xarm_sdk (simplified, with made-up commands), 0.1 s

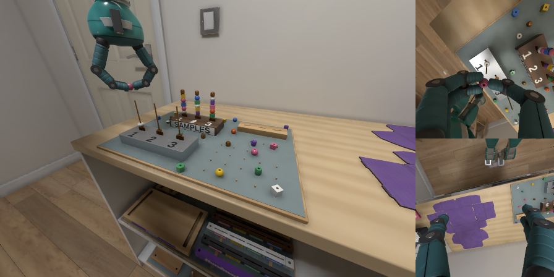R 371 -172 388, 0 0 -100, 0 100 0, 126, tips 0 -75 146, 12 74 147, -12 74 147. L 355 382 137, -4 1 -100, 89 -46 -4, 6, tips 0 13 129, 12 -10 131, -12 -10 130. Base. Head 34 29. Camera 178 51 193, 73 49 -48, 56 -83 0
right.set_servo_cartesian([370.6, -171.6, 387.5, 180.0, -0.2, 179.9])
right.set_gripper_position(850)
right.move_thumb(0.0, -74.9, 145.6)
right.move_index(11.5, 73.7, 146.7)
right.move_middle(-11.5, 73.7, 146.7)
left.set_servo_cartesian([355.0, 381.8, 136.7, -177.9, 0.4, 62.9])
left.set_gripper_position(44)
left.move_thumb(0.0, 13.3, 129.1)
left.move_index(11.5, -10.3, 130.6)
left.move_middle(-11.5, -10.3, 130.4)
base.move(0.0, 0.0, 0.0)
head.move(34.0, 28.9)

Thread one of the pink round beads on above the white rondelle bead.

right.set_servo_cartesian([370.7, -171.3, 387.6, 180.0, -0.2, 179.9])
right.move_index(11.5, 73.6, 146.8)
right.move_middle(-11.5, 73.6, 146.8)
left.set_servo_cartesian([358.9, 380.9, 124.4, -179.6, 0.9, 62.9])
left.set_gripper_position(28)
left.move_thumb(0.0, 12.1, 128.7)
left.move_index(11.5, -9.1, 130.1)
left.move_middle(-11.5, -9.3, 130.1)
